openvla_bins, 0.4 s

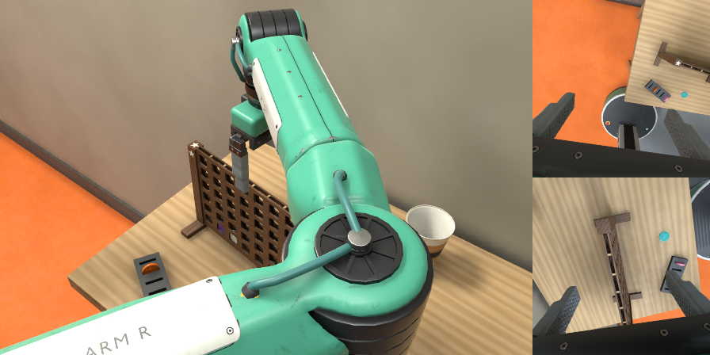R 6 -19 766, 0 74 67, -71 47 -52, 105. L -293 -339 812, -1 75 67, 79 41 -46, 110. Camera 804, 0 -75 -67

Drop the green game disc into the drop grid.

122 124 116 128 128 128 255 128 128 128 128 128 128 255
